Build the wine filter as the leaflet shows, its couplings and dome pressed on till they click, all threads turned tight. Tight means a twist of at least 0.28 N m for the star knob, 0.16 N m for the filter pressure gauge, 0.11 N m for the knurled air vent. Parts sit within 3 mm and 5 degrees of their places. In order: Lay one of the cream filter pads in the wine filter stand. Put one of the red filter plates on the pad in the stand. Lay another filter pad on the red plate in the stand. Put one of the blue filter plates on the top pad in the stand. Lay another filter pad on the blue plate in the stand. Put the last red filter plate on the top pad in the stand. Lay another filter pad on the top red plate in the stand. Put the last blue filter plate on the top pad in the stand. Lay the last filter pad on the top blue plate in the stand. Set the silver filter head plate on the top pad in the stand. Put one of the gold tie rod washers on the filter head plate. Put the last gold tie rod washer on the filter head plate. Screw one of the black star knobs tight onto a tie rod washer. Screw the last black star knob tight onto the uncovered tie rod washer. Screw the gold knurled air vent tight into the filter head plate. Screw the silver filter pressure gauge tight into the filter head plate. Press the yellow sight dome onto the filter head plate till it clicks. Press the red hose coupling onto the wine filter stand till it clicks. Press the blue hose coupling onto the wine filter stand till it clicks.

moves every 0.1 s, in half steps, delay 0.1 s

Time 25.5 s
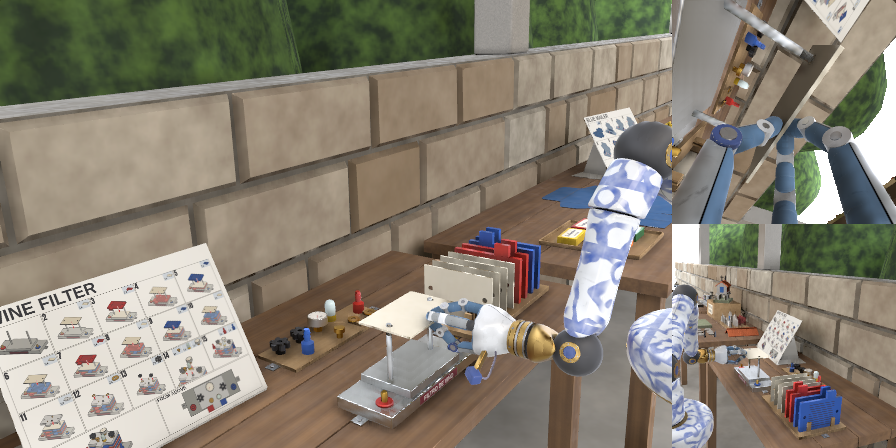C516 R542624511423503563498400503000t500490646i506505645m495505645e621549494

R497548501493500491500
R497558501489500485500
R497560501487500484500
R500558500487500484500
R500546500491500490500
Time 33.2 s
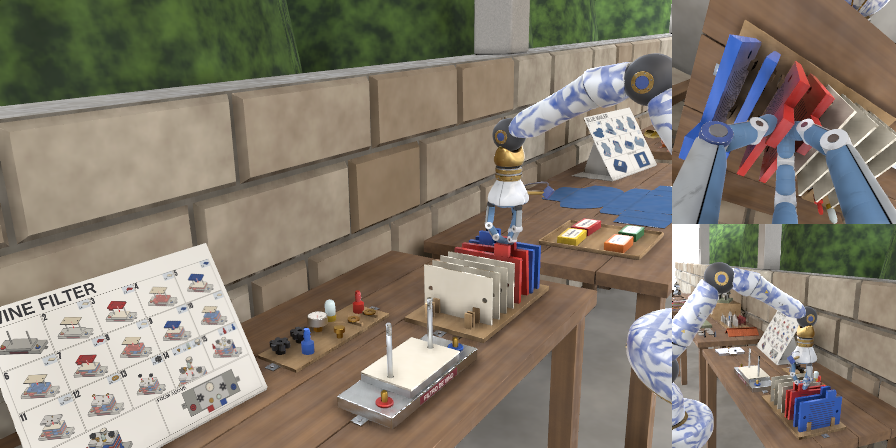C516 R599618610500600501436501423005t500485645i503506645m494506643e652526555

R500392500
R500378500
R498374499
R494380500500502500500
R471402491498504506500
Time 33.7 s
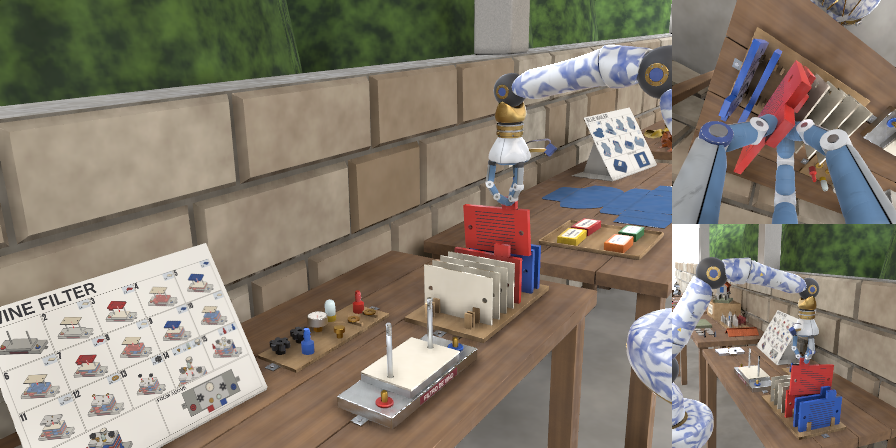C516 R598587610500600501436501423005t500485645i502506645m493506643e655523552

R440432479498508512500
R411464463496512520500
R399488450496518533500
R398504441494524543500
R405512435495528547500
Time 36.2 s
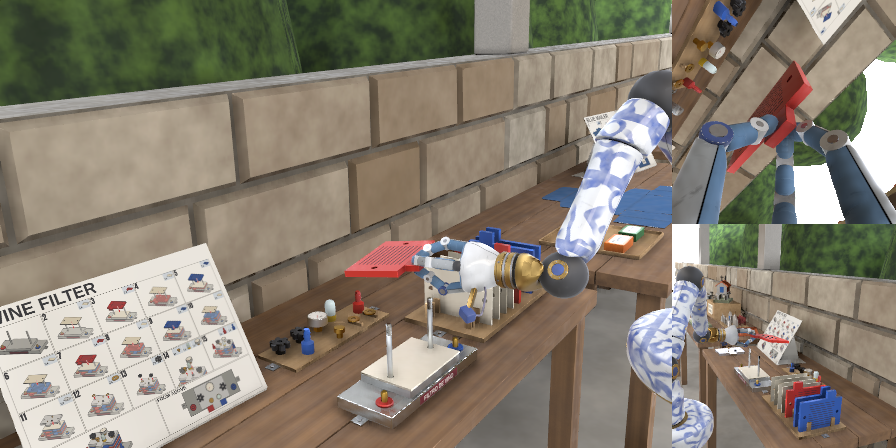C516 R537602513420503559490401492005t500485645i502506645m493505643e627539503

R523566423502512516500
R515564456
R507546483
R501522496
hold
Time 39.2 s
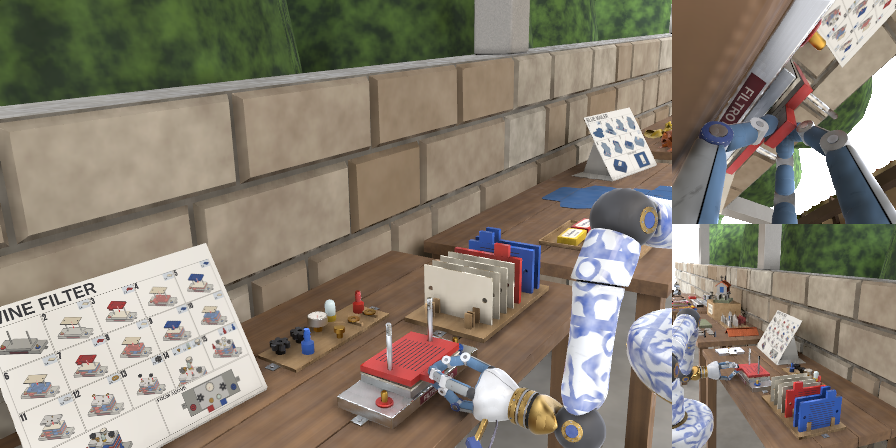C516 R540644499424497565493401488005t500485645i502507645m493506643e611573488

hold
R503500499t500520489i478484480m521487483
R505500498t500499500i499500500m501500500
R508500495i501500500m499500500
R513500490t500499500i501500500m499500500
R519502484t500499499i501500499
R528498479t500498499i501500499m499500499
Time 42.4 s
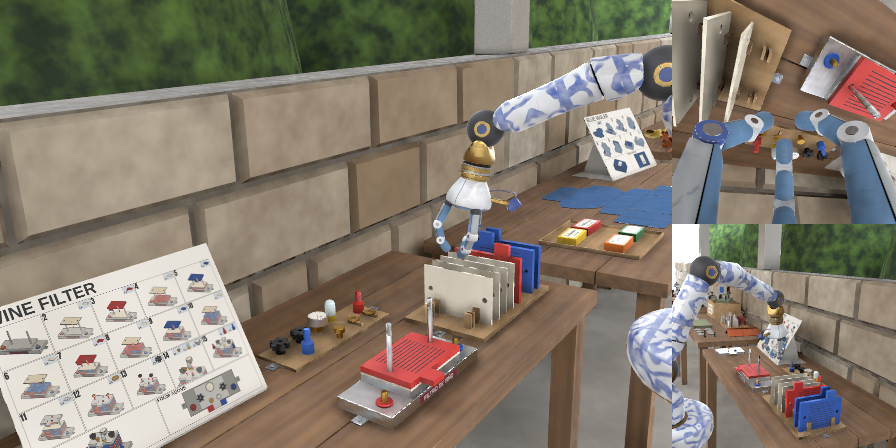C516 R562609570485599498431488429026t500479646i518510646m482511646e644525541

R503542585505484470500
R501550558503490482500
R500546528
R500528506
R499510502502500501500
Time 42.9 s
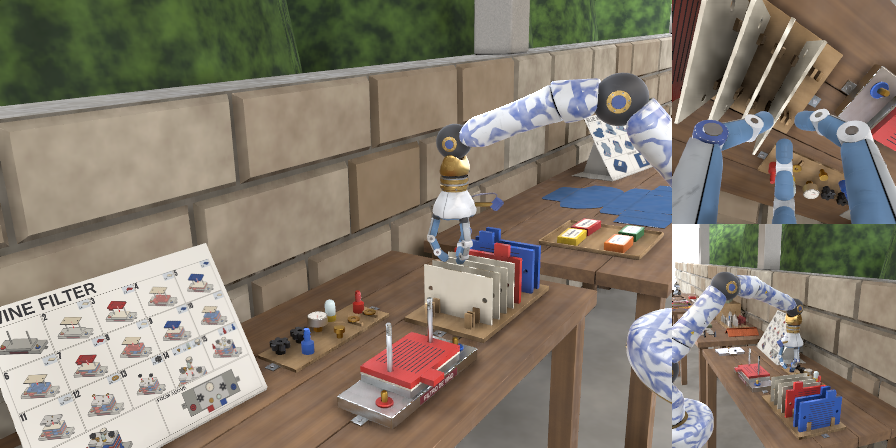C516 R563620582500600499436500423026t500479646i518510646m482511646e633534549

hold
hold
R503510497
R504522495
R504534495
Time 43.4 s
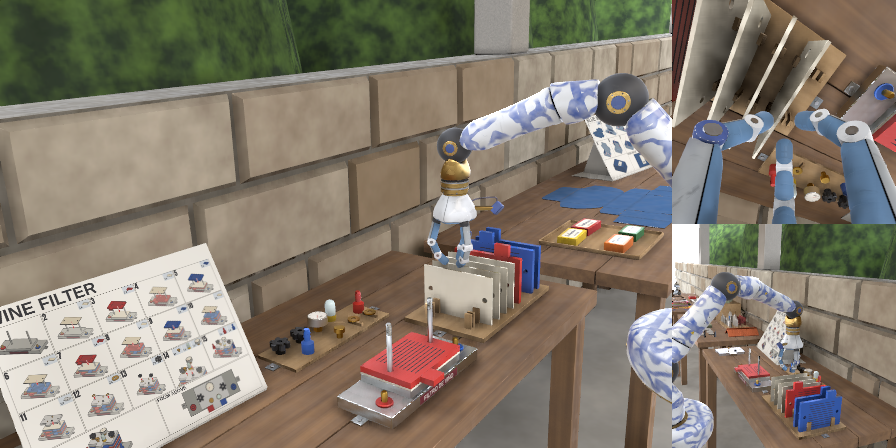C516 R563622582500600500436500423026t500479646i518510646m482511646e633534548

R503536497
R503530499
R500520500
hold
hold
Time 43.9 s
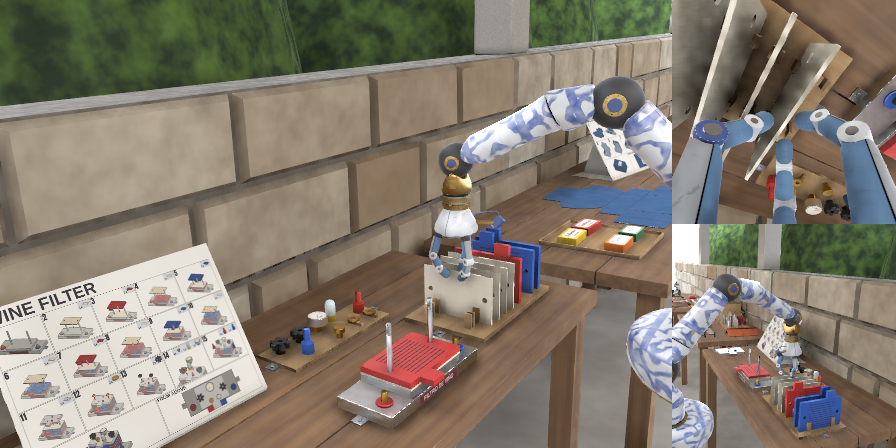C516 R563629582500600500436500423026t500479646i518510646m482511646e632536549

hold
Rt500502500i498499500m501499500
Rt500504500i496498500m503498500
hold
Rt500504500i496498500m503498500
Rt500504500i496498500m504498500
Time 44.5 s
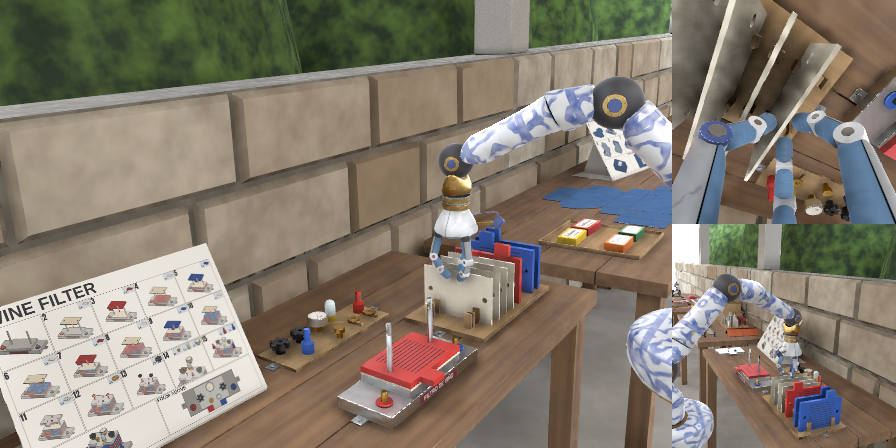C516 R563629582500600500436500423017t500484646i514508646m485509646e632536549

Rt500504500i496498500
Rt500504500i496497500m504498500
Rt500504500i496497500m504498500
Rt500504500i496497500m504498500
Rt500499500i500499500m504497500
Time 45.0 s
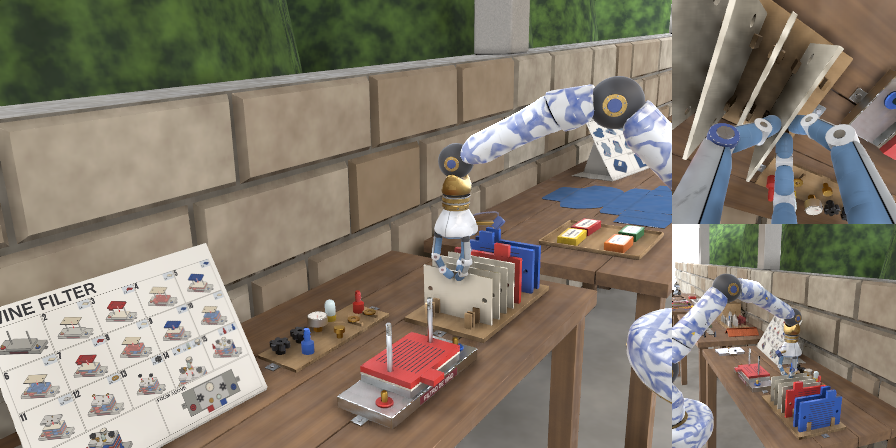C516 R563629582500600500436500423008t500489647i510506647m490507647e632536549

Ri501500499m504497500
Rm504497500
Rm505497500
Rt500507497i492496496m506496495
Rt500513494i485491492m513492490
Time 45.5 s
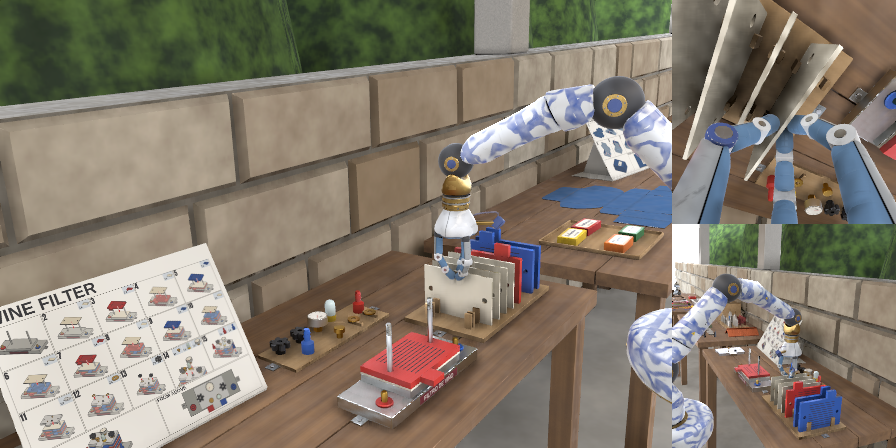C516 R563629582500600500436500423003t500488646i508505645m495504646e632536549

Rt500517491i480488487m517489486
R500498500
R500482500
R500462500m517489487
R500434500499502502500
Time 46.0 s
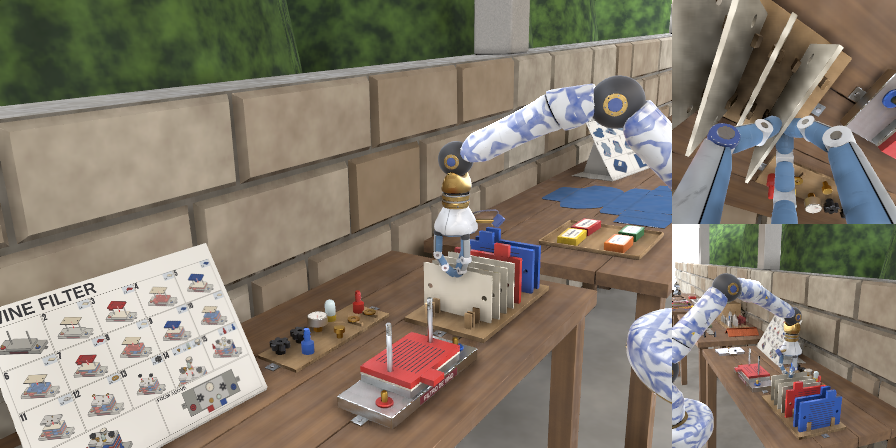C516 R563625582500600500436500423000t500489646i506504645m495504646e633535549

R496414499500504506500
R485406488496510516500
R473414477494518526500
R464440467493524536500
R458468460492528542500
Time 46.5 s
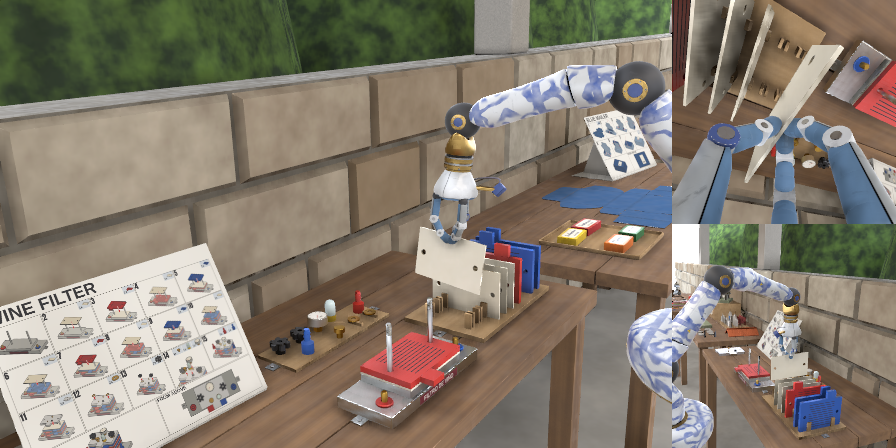C516 R558605577483599498428486432000t500489646i506504645m495504646e641528545

R457488456492530544500
R459496452491530546500
R460500448493530547500
R462502444493530545500
R463504441493530545500
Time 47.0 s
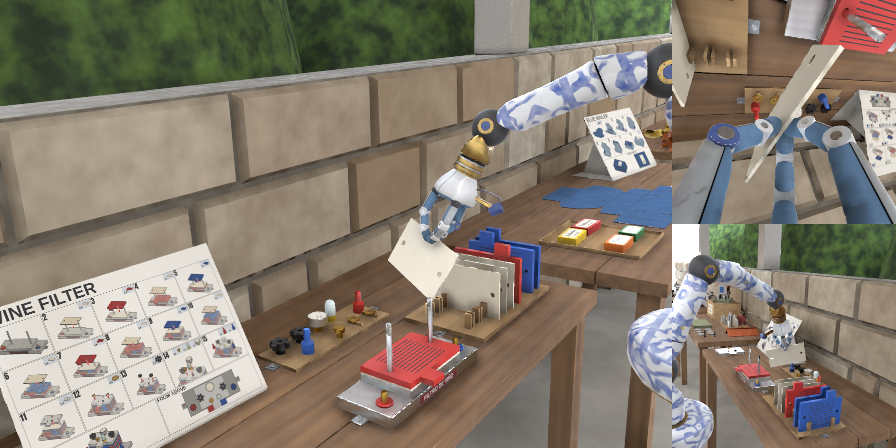C516 R546603565446584501425453454000t500489646i506504645m495504646e652521538

R464506437493530545500
R469506436493530545500
R471504431496530543500
R474504428496532543500
R478504425496532543500e477506461
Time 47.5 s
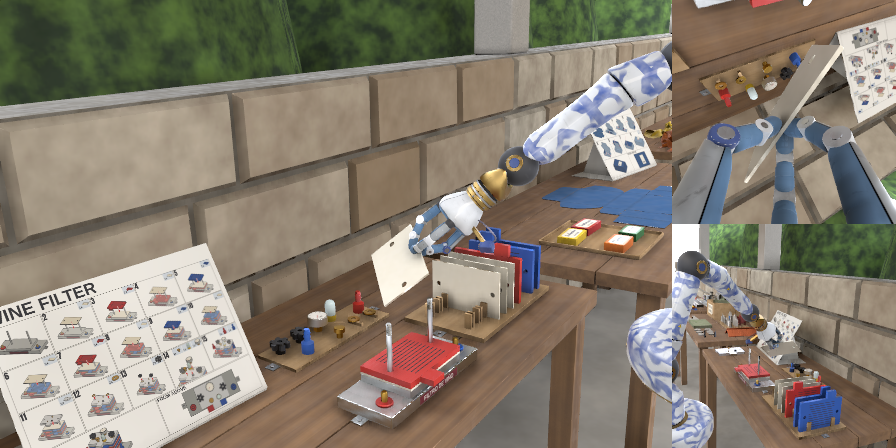C516 R537603549421559516439424477000t500489646i506504645m495504646e653519529

R483506427497532542500
R487506428497532540500
R493506424497534540500
R499510425497534540500
R505516427497534542500
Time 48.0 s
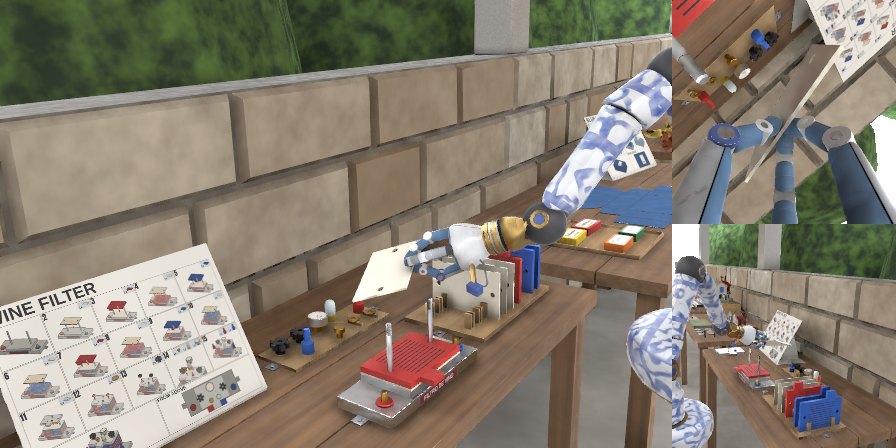C516 R535604530413530540465407494000t500489646i506504645m495504646e642525519

R510524424497534542500
R519540424497534540500
R527554425498530538500
R527558442498522527500
R523552464499512514500
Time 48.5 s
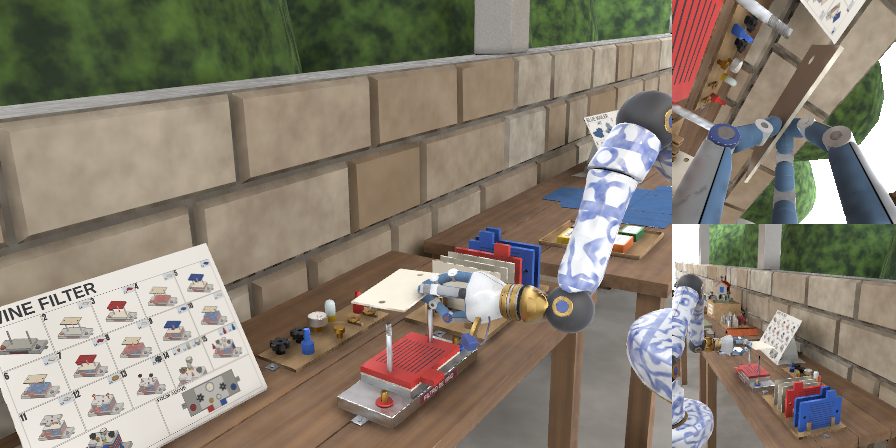C516 R541616512422504563496400502000t500489646i506504645m495504646e624542501

R512532485
hold
R500500500502500501500
hold
hold
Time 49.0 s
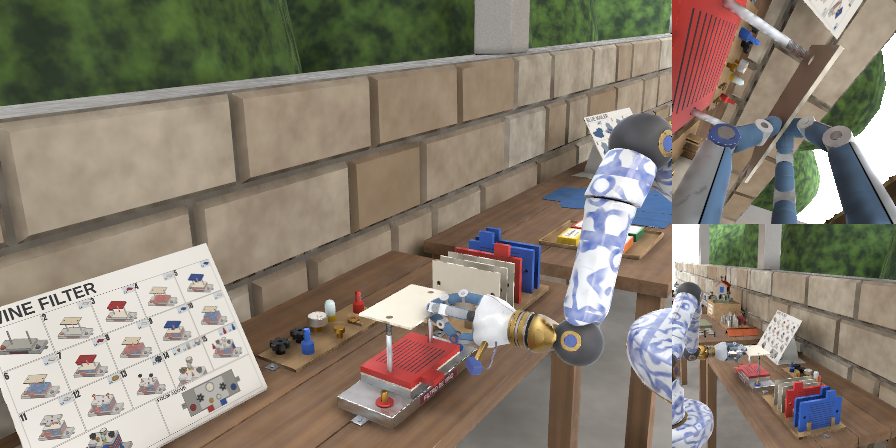C516 R542618511423502564498400501000t500489646i506504645m495504646e621546498

R499506502
R499512502502498501500
R499514502
R500512500
R500512500
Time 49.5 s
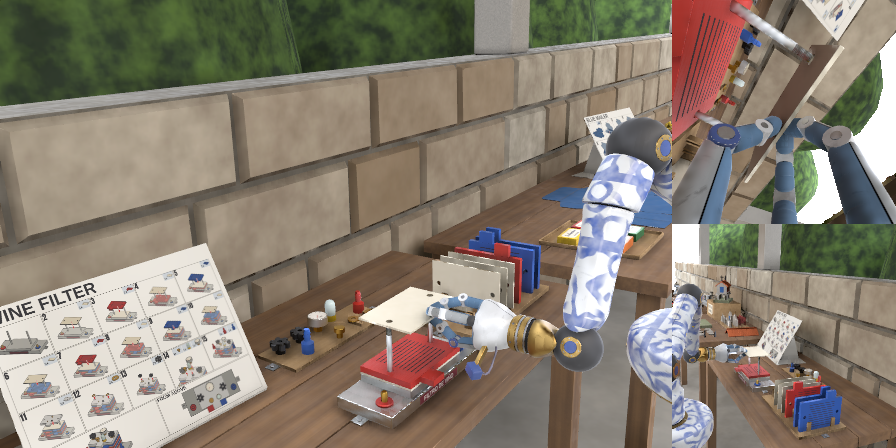C516 R542621511422502563498400501000t500489646i506504645m495504646e620548498

R500512500
hold
R500502500
hold
hold
R500518500495500496500
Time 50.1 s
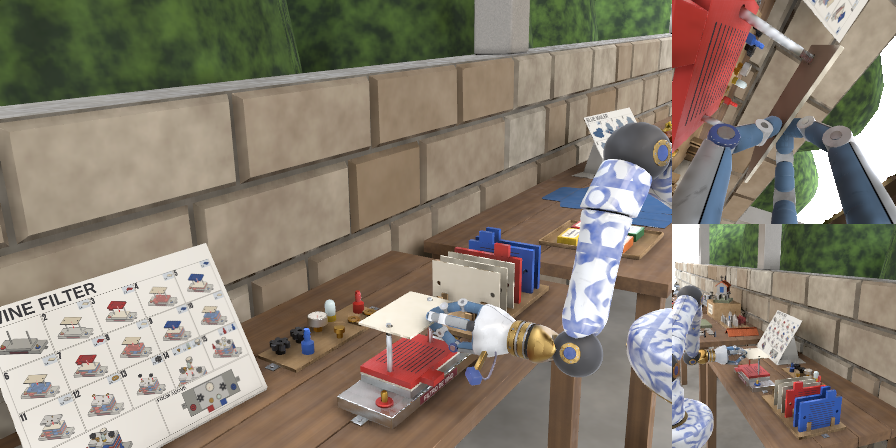C516 R542623511422502563498400501000t500489646i506504645m495504646e619550498

R500540500491500490500
R497558501487500484500
R497562501484500481500
R499552502487500484500
R500536500493500491500
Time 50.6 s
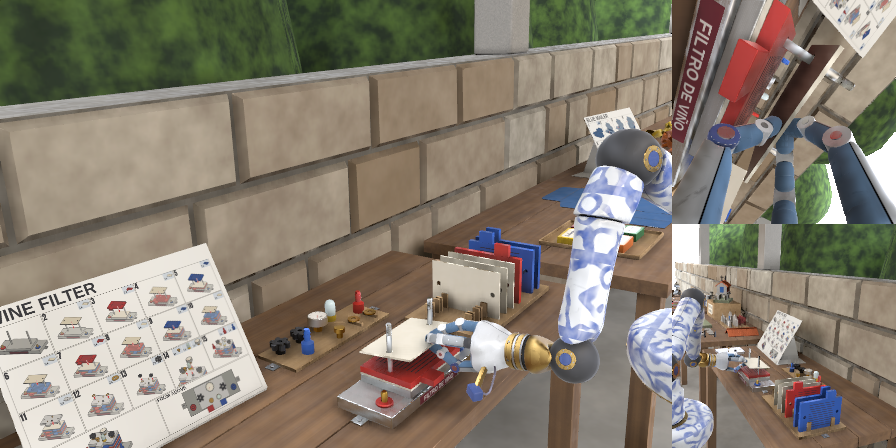C516 R542636511424518562486402511000t500489646i506504645m495504646e616553499

R499518502
hold
hold
hold
R503498499t500511495i487492492m513492491
R504498495t500504498i495497497m505497497
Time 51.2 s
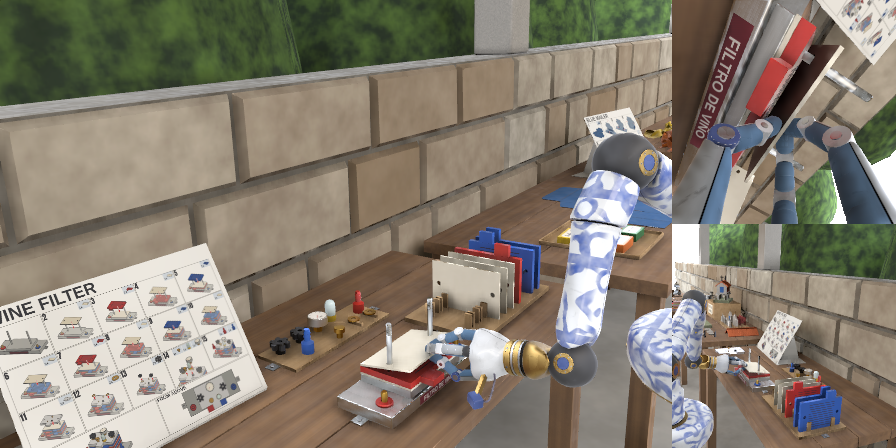C516 R542639511424519562485402512001t500489646i506504645m495504646e616554499

R507500492t500499500i501500500m499500500
R513500490i501501500m499501500
R522498483t500499499i502501499m499501499
R526492482t500498499m499501499
R530472490499498497500t500494500i505503500m494503500
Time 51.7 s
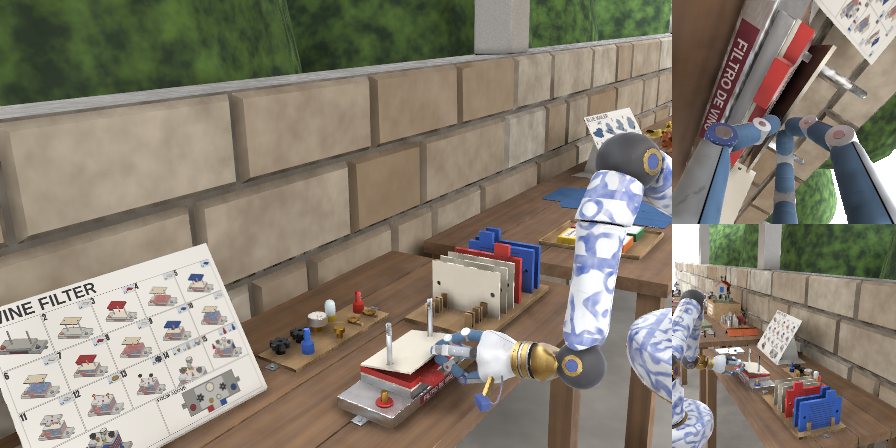C516 R546638508424520562484402512006t500486646i508506644m493505645e617553498

R529450509500496494500t500489501i511506502m487507501
R522434549501488486500t500492501i511506502
R512428584502480477500
R511432605503472469500
R511440603504468463500t500499500i502501500
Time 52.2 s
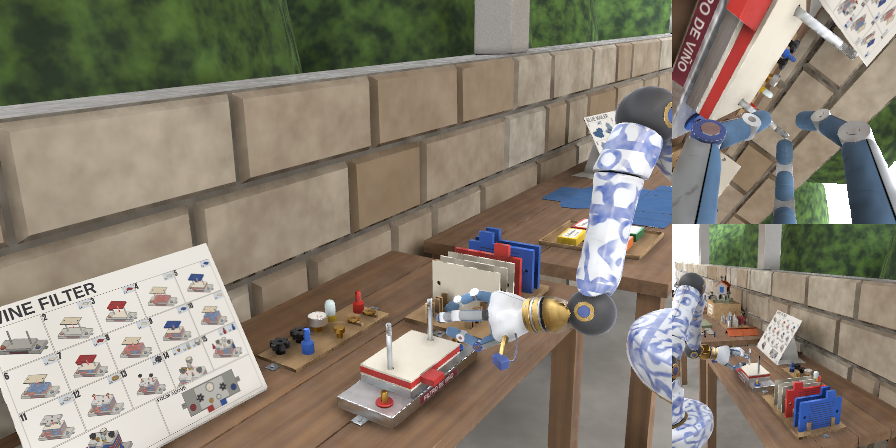C516 R550622524419533549465407506030t500477647i520512646m480512646e632532512

R513450599503466460500m499500500
R513456593503468460500
R515462589504468463500
R515466587503470465500
R521468590503470465500
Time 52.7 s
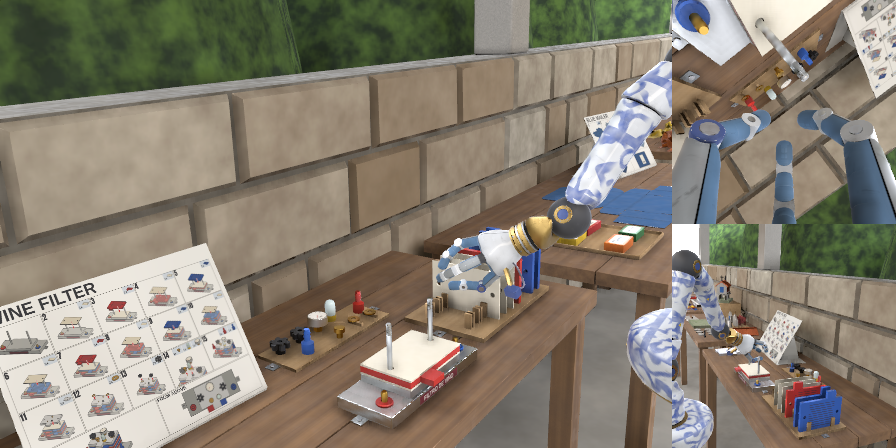C516 R553612545422556529439421491032t500476647i520512646m480512647e657517526

R523470590503470465500
R528472594504470463500
R529472601503468460500
R536474606503466460500
R541478610503466458500
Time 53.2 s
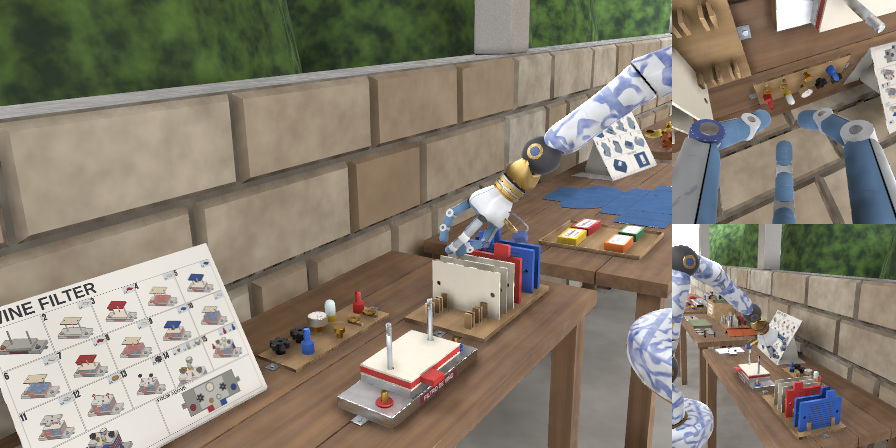C516 R562605573441580510422447466032t500476647i520512646m480512647e664516533

R546480612503466458500
R549484616504466457500
R553488617504464457500
R558494617505464455500
R558500615504466457500
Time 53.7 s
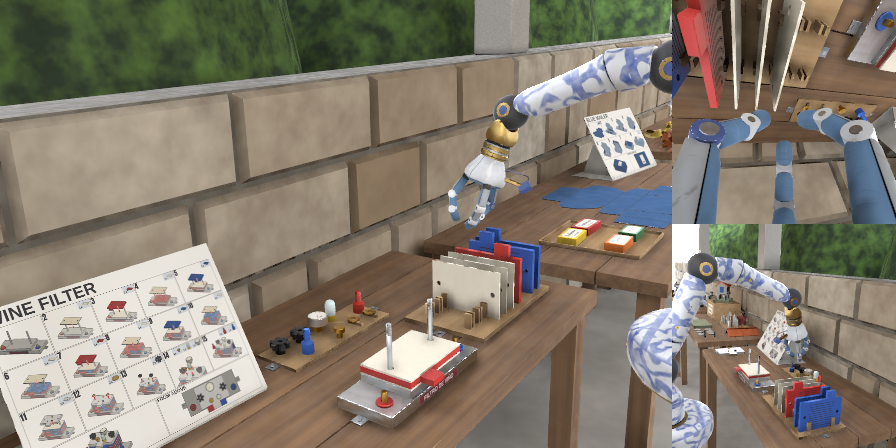C516 R577601603474597499424479439032t500476647i520512646m480512647e653522548

R561506614505468459500
R562516612505472465500
R562522606505478472500
R559532598503486482500
R551538584502492490500
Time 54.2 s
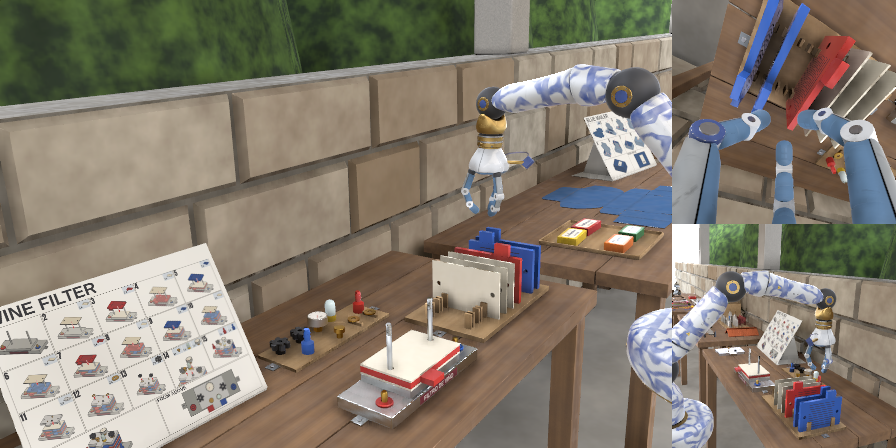C516 R593607631499600499435499424032t500476647i520512646m480512647e645535566

R534542556
R516540525
R502526505
R500510500
hold
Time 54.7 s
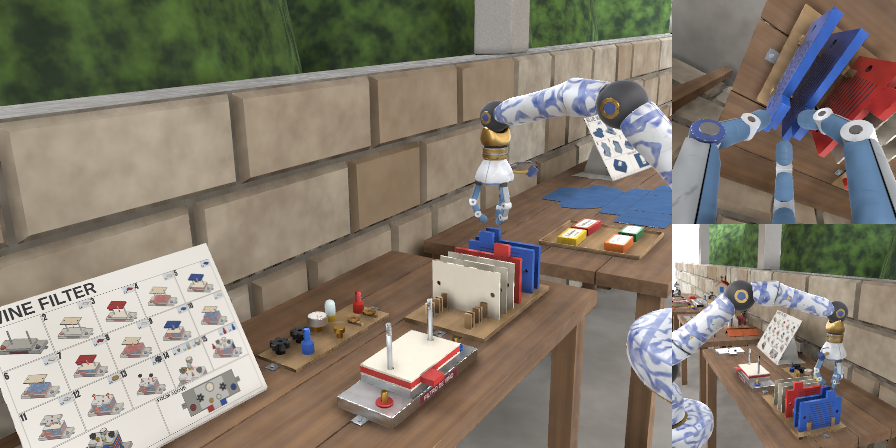C516 R596613636500600500436500423032t500476647i520512646m480512647e644539571

hold
R497510501501500498500
R495522502
R495532502
R497536501
R499528502
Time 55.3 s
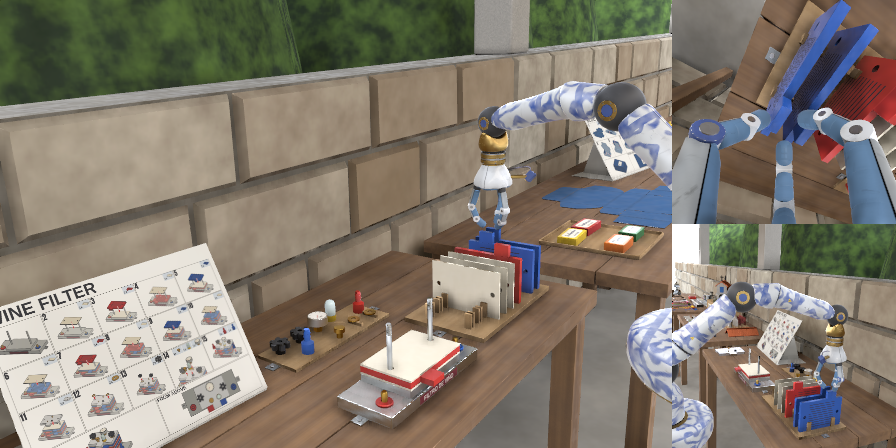C516 R596619636501600500436500423032t500476647i520512646m480512647e643541572

R500518500
R500508500
hold
hold
hold
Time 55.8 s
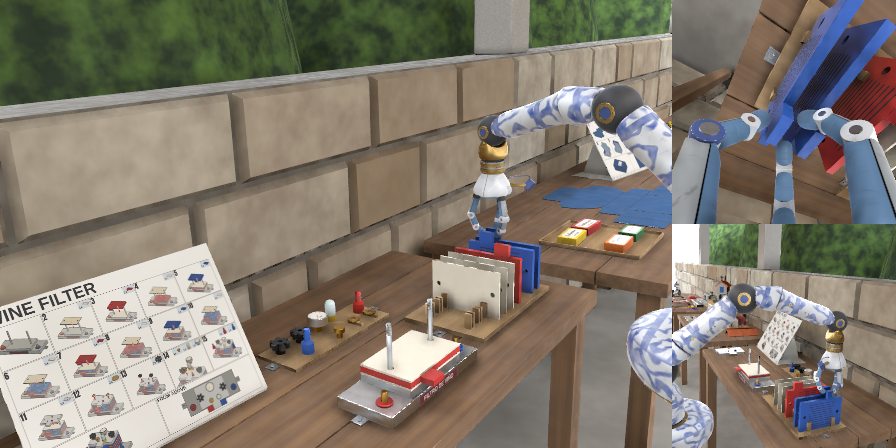C516 R596622637500600500436500423032t500476647i520512646m480512647e643542572

Rt500505500i496498500m504497500
hold
Rt500505500i496498500m504497500
Rt500505500i496497500m504498500
Rt500505500i496497500m504498500
Rt500505500m505498500
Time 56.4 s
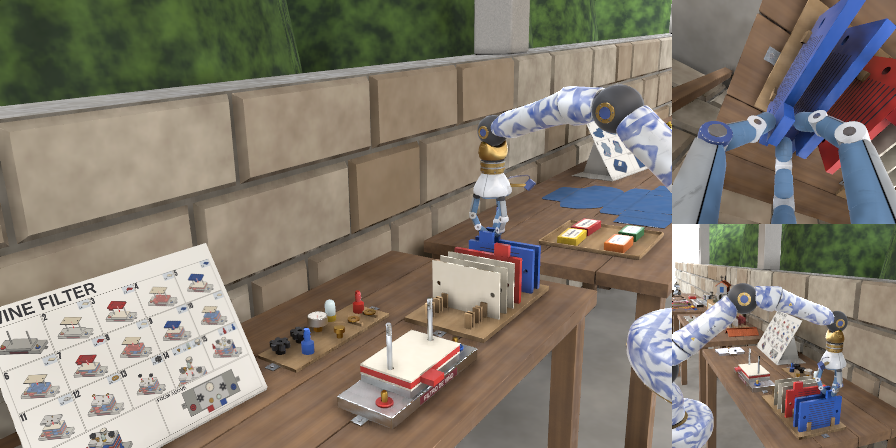C516 R596622637500600500436500423018t500483647i515509647m485509647e643542572

Rt500500499i500499500m505497500
Rm505496499
Ri501500500m505496499
Rm505496499
Rt500501500m505496500
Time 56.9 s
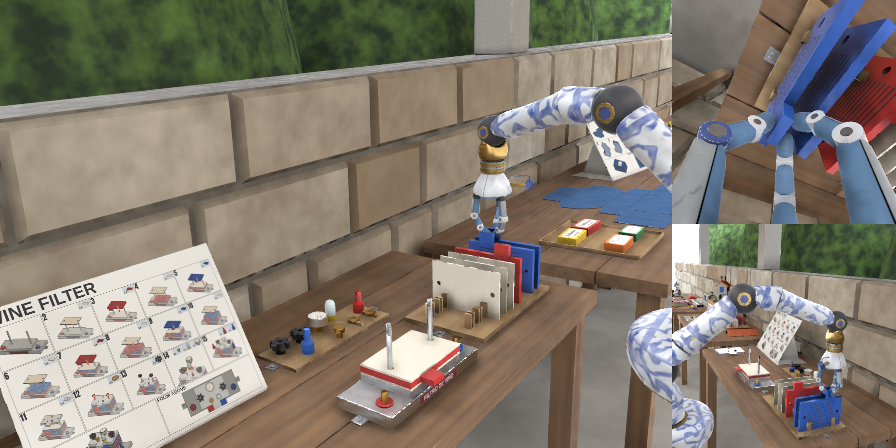C516 R596622637500600500436500423016t500481647i515509647m490507647e643542572

Rt500501500m505496499
Rt500516492i481489489m518488487
Rt500530481i465480472m532480468
Rt500539470i460477457m538475451
Ri465479461m535475456
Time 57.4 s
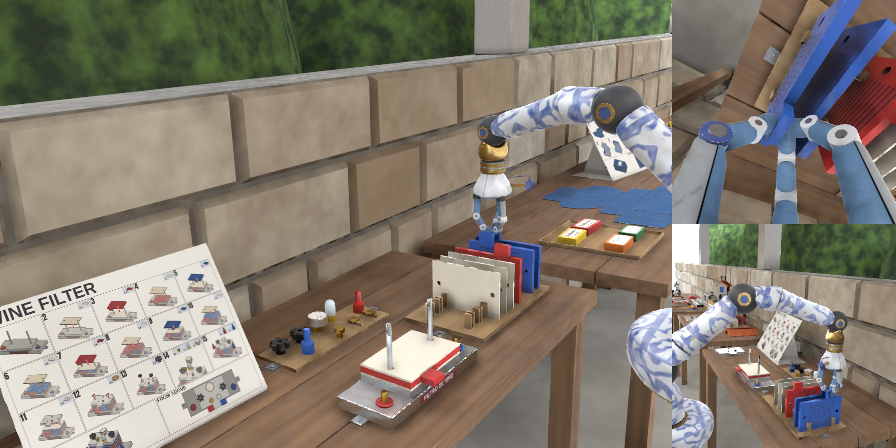C516 R596622637500600500436500424005t500484646i507506643m497505644e643542572

R500490500t500537472i465478461m536476454
R500472500t500536473
R502444501
R502416501
R501394498
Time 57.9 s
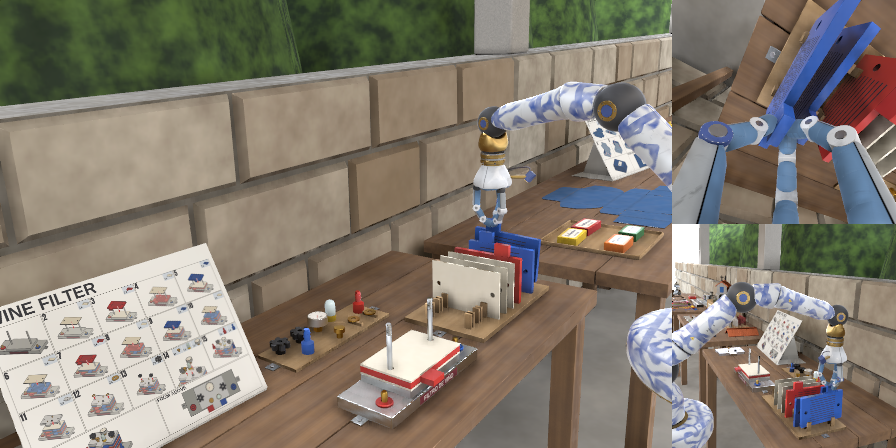C516 R596609637500600500436500424005t500485645i507506643m498506644e644540571

R499378497
R492376488500502500500m535475455
R479386472499502502500
R456410447500506506500
R435442423499510513500
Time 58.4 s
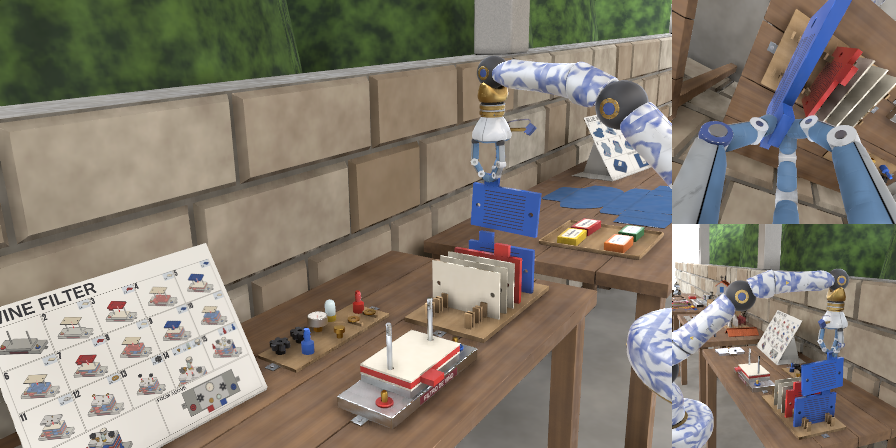C516 R591583631498600501434499425005t500485645i507506643m498506644e643539569

R421472409498514521500
R415494405496518526500
R412510406497522531500
R412518406500524534500
R415526403498528538500
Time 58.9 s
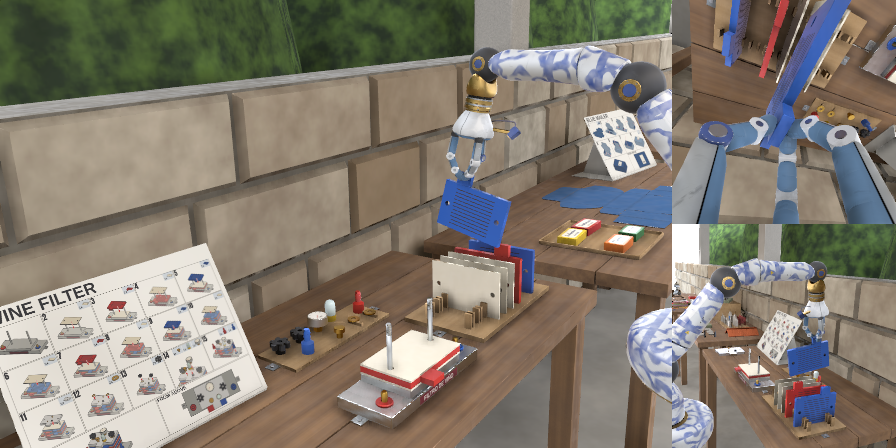C516 R569582607475597502424482437005t500485645i507506643m498506644e647528554

R422530403498530544500
R427532405497530546500
R437530407497530546500
R447532411497530546500
R457530412495530545500
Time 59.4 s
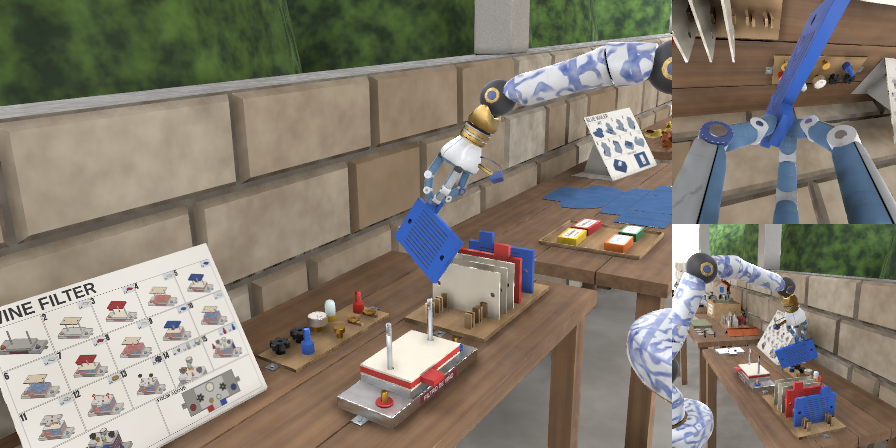C516 R550589583442581511423451459005t500485645i507506643m498506644e656519539

R467528414496530543500
R476528418496528543500
R482528418496526543500
R488526420494526543500
R491524419494526543500
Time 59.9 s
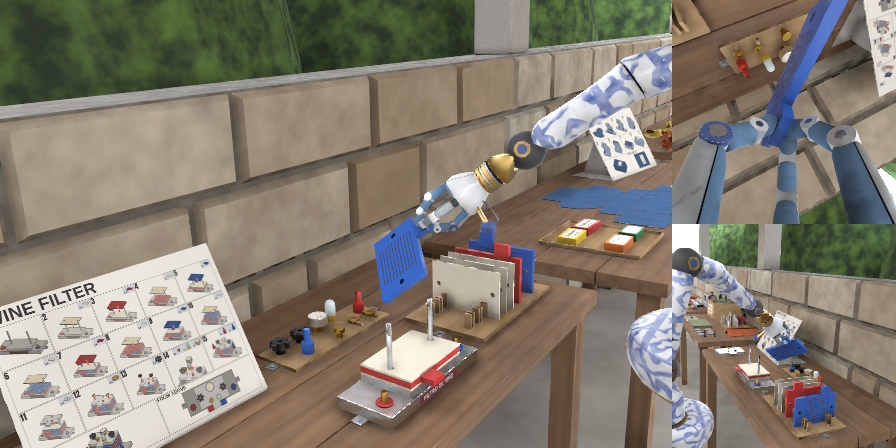C516 R543596562421555526439423479005t500485645i507506643m498506644e659517528

R497522424494526543500
R502522428494526543500
R504522429494524543500
R507524426496524543500t500535474
R511524423495526545500
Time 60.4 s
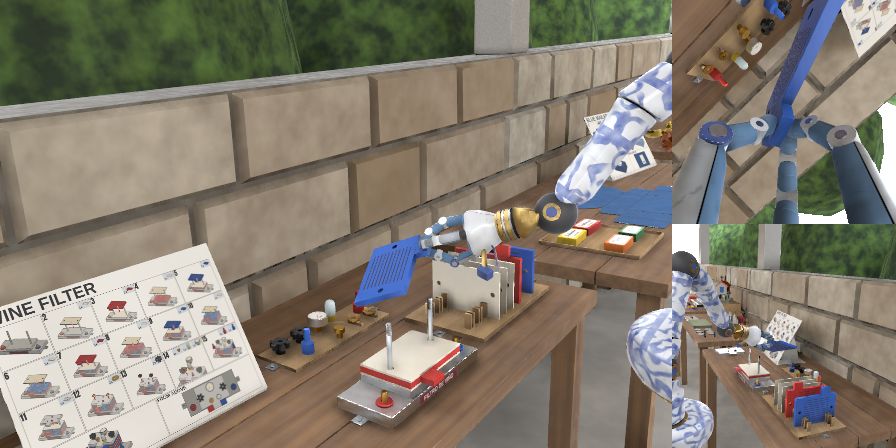C516 R544602542414523545472404496005t500485645i507506643m498506644e649521518

R517526417495526547500
R524530406494526549500
R530536400496522543500
R533542397498518532500
R529544421499510519500
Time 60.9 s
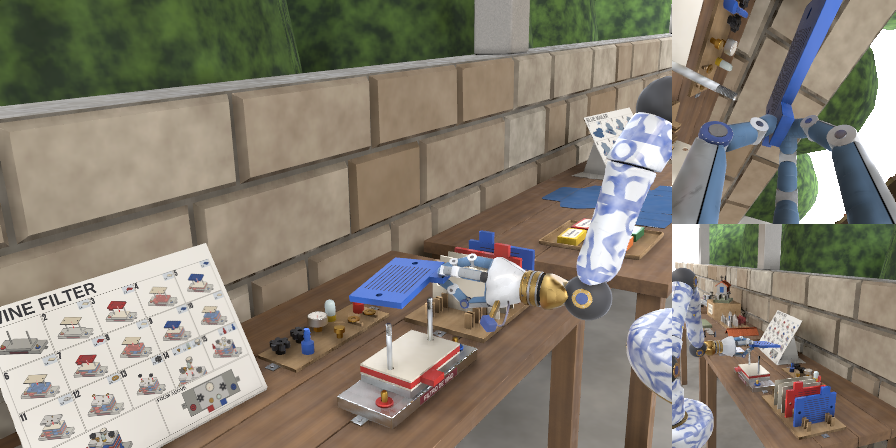C516 R551610520420498560504400502005t500485645i507506643m498506644e631536499

R518546453498504510500
R505536482
R500518496
hold
hold
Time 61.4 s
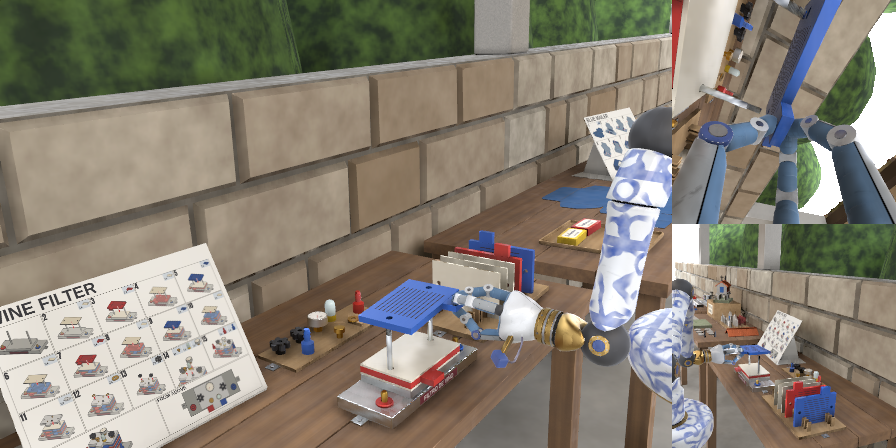C516 R553617514421495561508400502005t500485645i507506643m498506644e627544493

hold
hold
R500500500498502506500
R502504501495502509500
R501506503495504509500
R501504503495504509500
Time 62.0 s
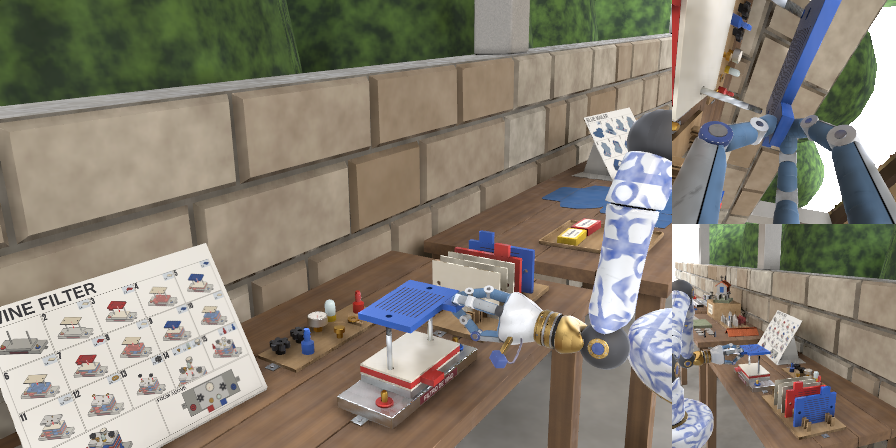C516 R553618515423494563513401505005t500485645i507506643m498506644e626545492

hold
R500500500
hold
hold
R500502500
R500504500500498500500
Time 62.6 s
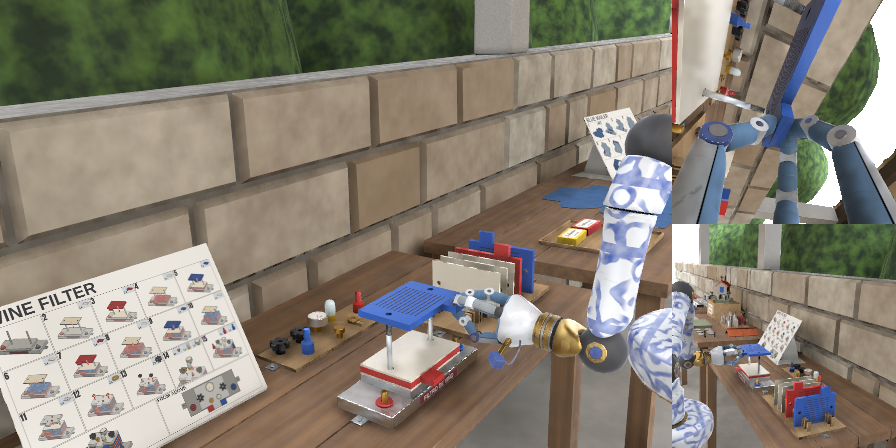C516 R553618515423493564514401506005t500485645i507506643m498506644e625546492

R500508500
R501510503
R499512502
R500510500
R500506500
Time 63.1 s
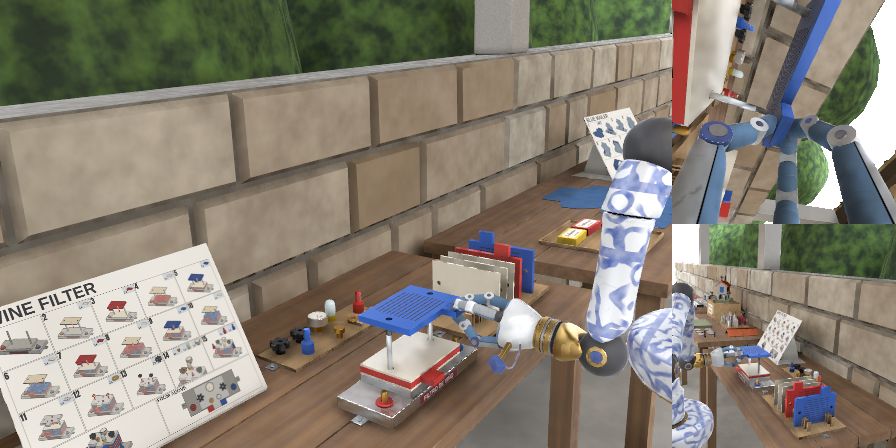C516 R553621515423494563514401507005t500485645i507506643m498506644e624548491

hold
hold
hold
R500514500
R500530500498500499500
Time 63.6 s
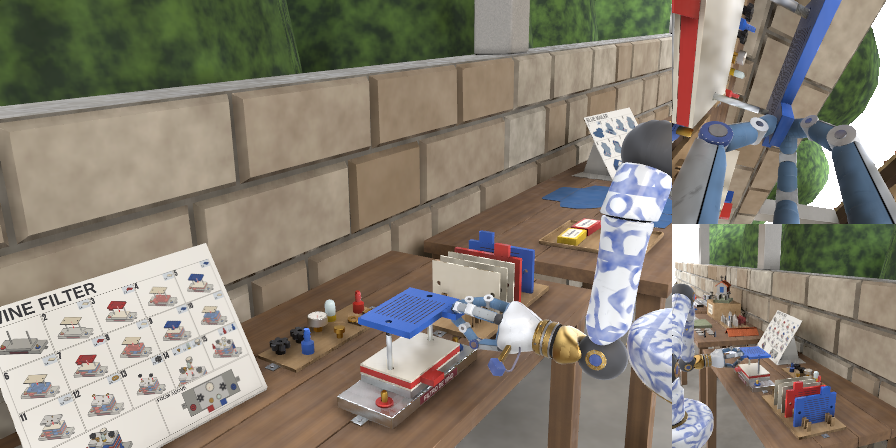C516 R553622515423494563514401507005t500485645i507506643m498506644e623549491

R500546500
R500554500496500499500
R500558500497500497500
R500556500497500497500
R500542500
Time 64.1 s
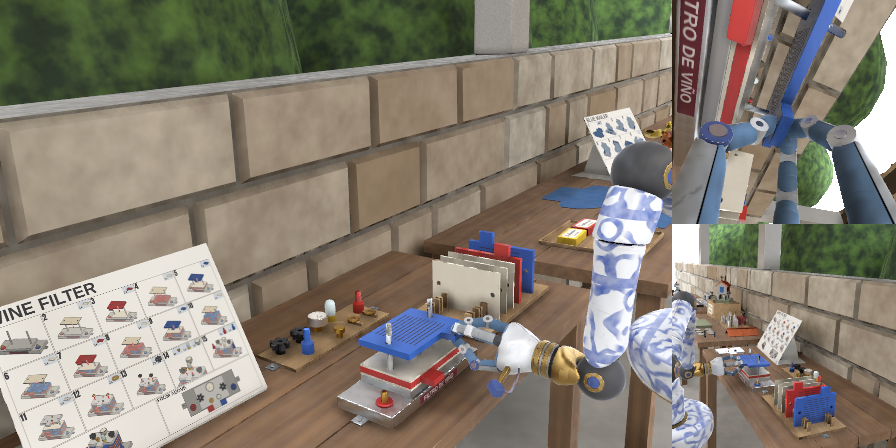C516 R553635515423497563511401509005t500485645i507506643m498506644e617559488

R500528500
hold
hold
hold
R500500500
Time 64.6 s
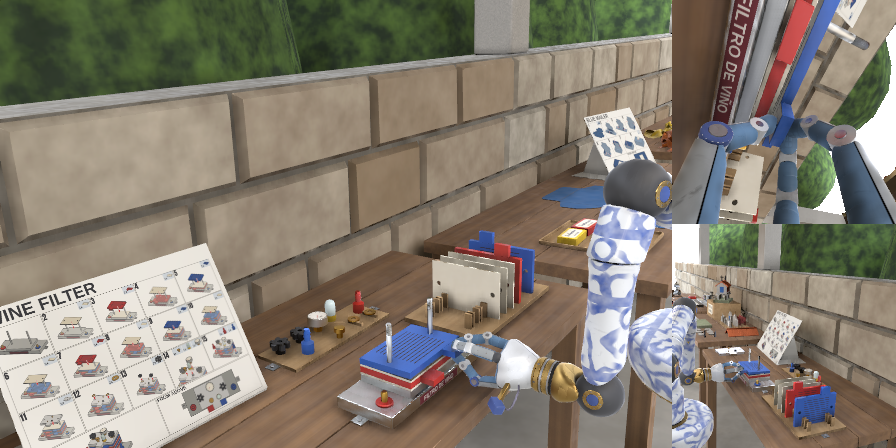C516 R553640514423497563511401509005t500485645i507506643m498506644e616562488

R500500500500500500500t500528482i471482473m529479468
R503500499t500510495i489493493m512492492
R505498498t500499500i500500501m499500500
R508498495500500500500t500499500i501500500m499500500
R513498490t500499499i501501499m499501499
R519500484t500500499i501501499m499501499
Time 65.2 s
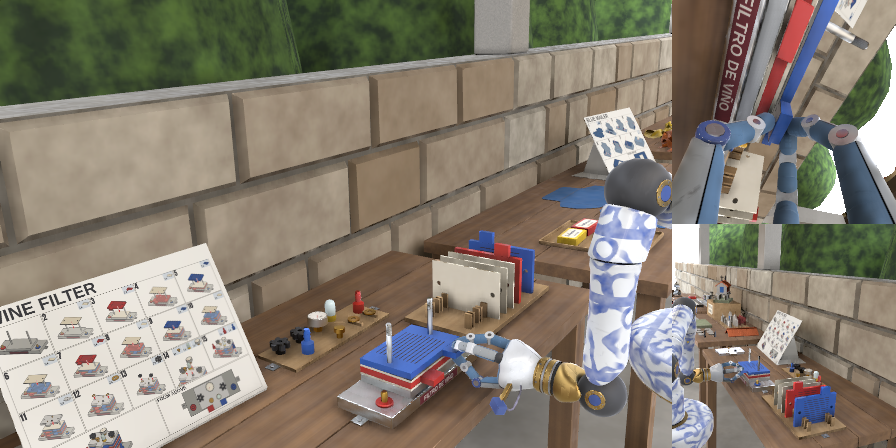C516 R555640514423498563511401509011t500481646i509507644m495508645e616562487

R522496481t500499499i502501499m498501499
R526478482501498498500
R524454494500496494500t500498500i503502501m495501500
R505434521501490486500t500499501i505502502m490503501
R485426550504484474500i505502503m490502502
